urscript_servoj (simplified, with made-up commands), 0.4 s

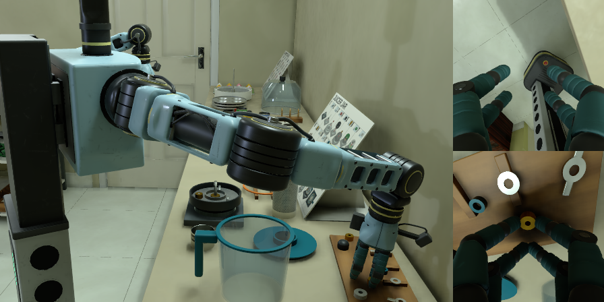R joints 75 78 -90 83 -84 80 -37, 427 -477 27, -10 12 -99, -76 -64 0, 14, tips 19 -16 130, 19 14 131, -19 5 130, -19 -6 130. L joints 122 106 -99 134 -80 112 -32, 289 391 216, 0 0 -100, 47 -88 0, 42, tips 18 29 131, 19 -29 131, -19 -29 131, -19 29 131. Torso joints 678. Base. Camera -199 -992 521, 48 82 -31, 87 -50 2
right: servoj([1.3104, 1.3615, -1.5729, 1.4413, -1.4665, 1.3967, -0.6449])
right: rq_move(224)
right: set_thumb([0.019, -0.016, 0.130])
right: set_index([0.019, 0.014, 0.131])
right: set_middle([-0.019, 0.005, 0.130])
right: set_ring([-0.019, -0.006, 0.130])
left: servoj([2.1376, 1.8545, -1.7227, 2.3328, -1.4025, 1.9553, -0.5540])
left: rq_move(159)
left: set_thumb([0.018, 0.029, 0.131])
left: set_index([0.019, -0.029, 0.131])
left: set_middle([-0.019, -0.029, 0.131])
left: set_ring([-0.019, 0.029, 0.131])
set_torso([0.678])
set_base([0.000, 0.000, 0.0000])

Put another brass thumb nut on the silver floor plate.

right: servoj([1.3346, 1.3785, -1.5548, 1.4640, -1.4682, 1.4378, -0.6348])
right: rq_move(255)
right: set_thumb([0.019, -0.006, 0.127])
right: set_index([0.019, -0.001, 0.124])
right: set_middle([-0.019, -0.009, 0.123])
right: set_ring([-0.019, 0.008, 0.123])
left: rq_move(158)
left: set_middle([-0.019, -0.030, 0.131])
set_base([0.000, 0.000, 0.0001])
